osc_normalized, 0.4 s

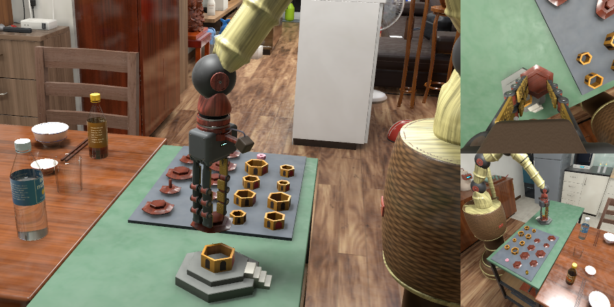R 559 267 110, 0 -1 -100, -48 -88 1, 44. Base. Camera 336 1301 649, 17 -92 -37, -98 -19 2

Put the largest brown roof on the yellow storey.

[-0.153, 0.371, 0.016, -0.006, -0.006, -0.025, 0.44, 0.000, 0.000, 0.000]
